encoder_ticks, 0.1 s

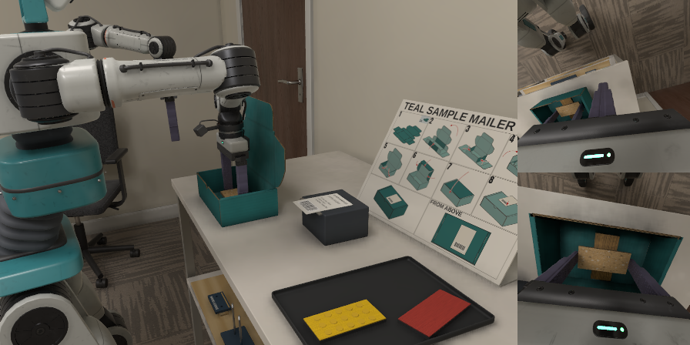R joints 91 12 -109 84 93 -71 80, 469 -25 30, 0 0 -100, 16 99 0, 119. L joints 116 52 -114 118 104 -76 41, 396 206 161, 0 -7 -100, 34 94 -6, 0. Torso joints 360. Base. Camera -4 -996 462, 47 82 -33, 86 -51 -5
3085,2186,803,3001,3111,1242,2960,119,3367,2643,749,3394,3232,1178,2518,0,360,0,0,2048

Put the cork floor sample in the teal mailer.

3086,2186,803,3001,3111,1242,2960,128,3367,2643,749,3394,3232,1178,2518,0,360,0,0,2048
